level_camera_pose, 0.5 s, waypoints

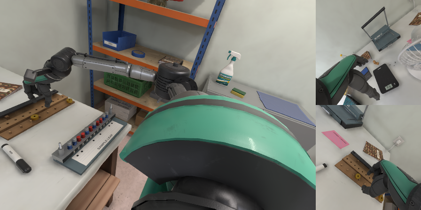R -358 382 454, -4 100 0, -98 -4 21, 22, tips 15 21 124, 15 73 126, 6 44 74, -10 40 66, -21 39 60. L -470 91 -188, 0 100 0, 95 0 -32, 96, tips 15 12 123, 21 -106 124, 4 -106 125, -13 -107 122, -28 -104 102. Base. Head -72 30. Camera 1223, 12 55 83, 98 -22 0
R411596363496600500402496521022t500500500i500500500m500500500r500500500l500500500 L383523203500600500595500468096t500500500i500500500m500500500r500500500l500500500 B500500500 E500500

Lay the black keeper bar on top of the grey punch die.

R387602376495600502406495534022r500500499
